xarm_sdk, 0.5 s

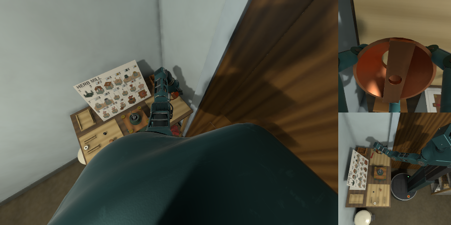R 499 -332 882, 0 1 -100, 41 91 1, 73, tips 0 -50 151, 36 21 150, -36 21 150. Base. Camera 83 -35 1605, 38 -25 -89, -55 -84 0
arm.set_servo_cartesian([499.4, -331.6, 882.1, 179.6, 0.1, 155.9])
arm.set_gripper_position(418)
arm.move_thumb(0.0, -50.4, 151.2)
arm.move_index(36.4, 21.0, 149.8)
arm.move_middle(-35.9, 20.7, 149.9)
base.move(0.0, 0.0, 0.0)

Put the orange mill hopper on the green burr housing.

arm.set_servo_cartesian([500.0, -331.1, 912.5, 179.6, 0.1, 155.9])
arm.set_gripper_position(332)
arm.move_thumb(0.0, -30.4, 148.8)
arm.move_index(9.4, 8.0, 142.8)
arm.move_middle(-8.9, 7.7, 141.9)
base.move(0.1, 0.0, 0.0)
